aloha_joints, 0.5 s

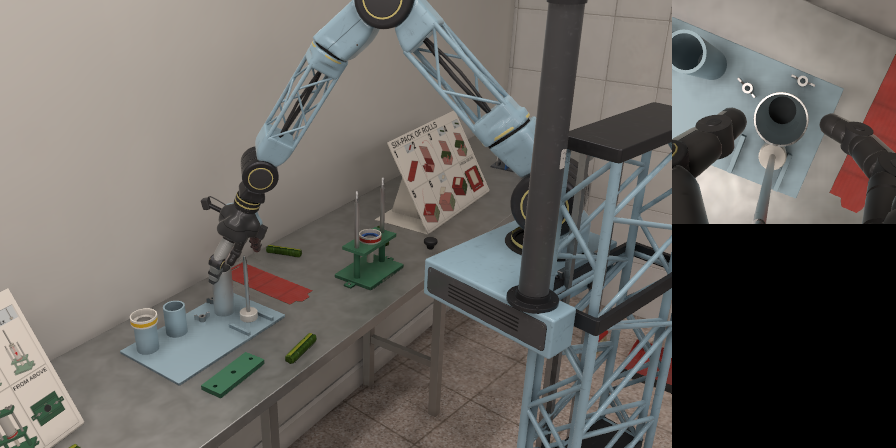R joints -25 39 11 110 -30 10 119, 666 403 913, 31 22 -92, 54 -84 -2, 67, tips 0 -47 175, 30 125 157, 0 44 178, -30 123 159. Torso joints 535. Base. Camera -696 1162 1729, 70 -57 -42, -64 -77 -1
[-0.435, 0.680, 0.184, 1.921, -0.532, 0.180, 2.070, 0.44, 0.000, -0.047, 0.175, 0.030, 0.125, 0.157, 0.000, 0.044, 0.178, -0.030, 0.123, 0.159, 0.535, 0.000, 0.000, 0.000]

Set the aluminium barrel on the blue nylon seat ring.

[-0.453, 0.702, 0.163, 1.910, -0.532, 0.163, 2.074, 0.45, 0.000, -0.047, 0.175, 0.030, 0.125, 0.156, 0.000, 0.044, 0.178, -0.030, 0.125, 0.156, 0.535, 0.000, 0.000, 0.000]
